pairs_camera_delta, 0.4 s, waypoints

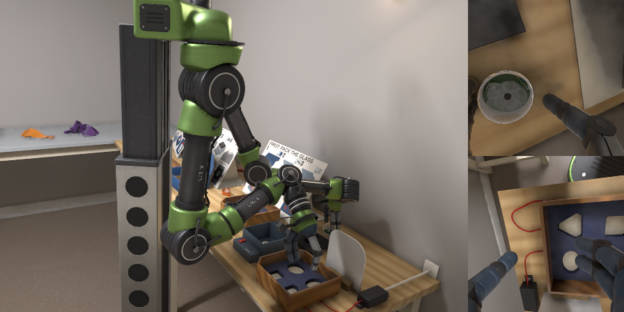R 198 299 1020, 3 99 14, -50 -11 86, 66, tips 0 -42 145, 12 41 146, -12 41 147. L 390 272 1505, -11 82 56, -14 -57 81, 71, tips 0 5 144, 12 -83 142, -12 -84 142. Base. Camera 714, 6 -95 -29

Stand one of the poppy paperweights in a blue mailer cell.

R: position x=-1 y=+0 z=+0 rotation rx=-0.3 ry=-0.1 rz=+0.0 grip=+1 thumb thumb_x=+0 thumb_y=-1 thumb_z=+0 index index_x=+0 index_y=+0 index_z=+0 middle middle_x=+0 middle_y=+0 middle_z=+0 | L: position x=+0 y=+0 z=+0 rotation rx=-0.6 ry=-0.1 rz=-0.4 grip=-8 thumb thumb_x=+0 thumb_y=-7 thumb_z=-4 index index_x=+0 index_y=+6 index_z=+3 middle middle_x=+0 middle_y=+5 middle_z=+3 | base forward=+0 left=+0 turn_left=+0.0
